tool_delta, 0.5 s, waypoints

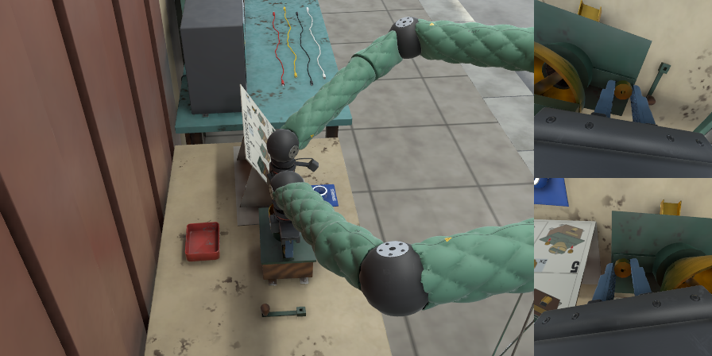R 17 1080 1189, 0 100 0, 33 0 -94, 24. L 25 1080 1013, 0 100 -1, 11 -1 -99, 26. Camera 1220, -2 64 77, 100 3 0

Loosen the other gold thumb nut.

R500500501500499558512 L500500501500500371491
